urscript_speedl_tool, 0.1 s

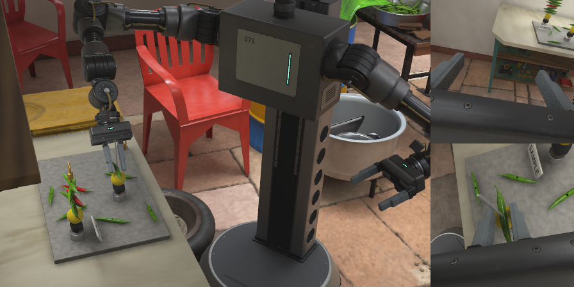R -251 918 1388, 22 77 -60, -94 0 -35, 23. L 390 843 1186, -89 30 -35, -36 5 93, 110. Camera 1040, 1 52 86, 100 -2 0

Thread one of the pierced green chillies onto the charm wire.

speedl(in_tool([0.000, 0.000, 0.000, 0.00, 0.00, 0.00]), a=5) # right
rq_move(198) # right
speedl(in_tool([0.000, 0.000, 0.000, 0.00, 0.00, 0.00]), a=5) # left
rq_move(0) # left
